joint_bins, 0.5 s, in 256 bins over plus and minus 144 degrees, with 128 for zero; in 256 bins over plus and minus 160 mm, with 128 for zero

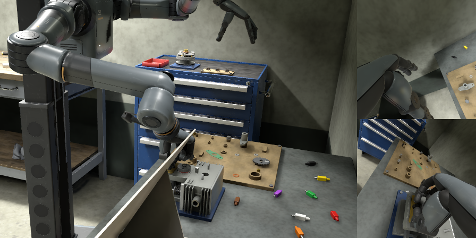R joints -7 77 -2 89 116 -67 -73, 446 -487 77, 1 5 -100, 50 87 5, 2, tips 16 34 107, 25 59 108, 6 44 72, -13 41 64. L joints 80 39 -57 104 55 -95 74, 606 -12 363, 0 0 -100, -100 0 0, 96, tips 17 13 122, 29 -106 123, 6 -107 125, -18 -107 121. Torso joints 745. Base. Camera 523 -1417 522, -7 95 -32, 99 9 4

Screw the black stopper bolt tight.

140 125 121 120 126 114 113 0 129 132 126 128 124 126 128 128 127 128 128 127 128 128 128 128 128 128 128 255 128 128 128 128 128 128 128 128 128 128 128 128 128 128 128 128
